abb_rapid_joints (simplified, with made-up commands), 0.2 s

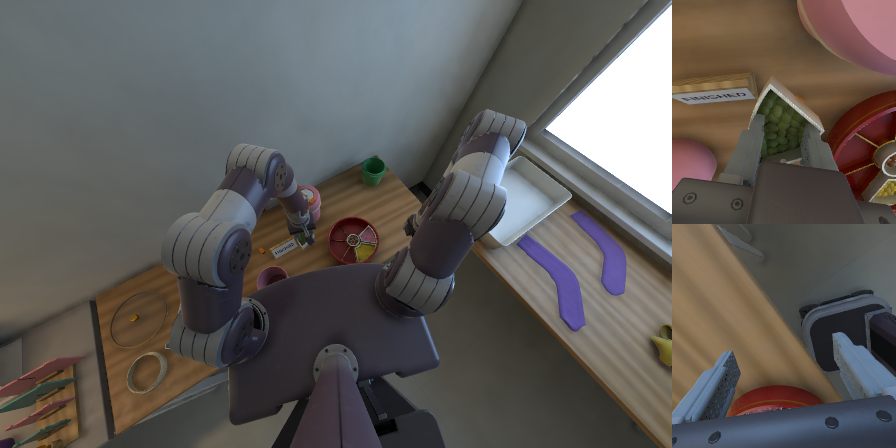R joints 43 44 31 112 -4 -7 -124, 262 -375 100, 0 1 -100, -100 9 0, 94. L joints -27 42 42 85 -3 11 33, 377 25 97, 1 1 -100, 5 -100 -1, 40. Torso joints 835. Base. Camera 3 -17 910, 43 -10 -90, -23 -97 0
T_ROB_R: MoveAbsJ [43.0,44.4,31.3,111.6,-3.7,-7.2,-124.0], v10, fine, tool0;
T_ROB_R: g_MoveTo 94.0;
T_ROB_L: MoveAbsJ [-27.5,41.7,41.9,85.3,-2.8,10.8,33.1], v10, fine, tool0;
T_ROB_L: g_MoveTo 39.7;
Set_torso [835.0];
Set_base [0.0,0.0,0.0];

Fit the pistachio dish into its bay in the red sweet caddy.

T_ROB_R: MoveAbsJ [43.6,44.6,31.1,111.0,-1.1,-6.6,-125.4], v30, fine, tool0;
T_ROB_L: MoveAbsJ [-37.3,42.5,41.2,84.4,0.2,12.0,45.0], v400, fine, tool0;
T_ROB_L: g_MoveTo 44.8;
Set_base [0.0,-0.1,0.0];
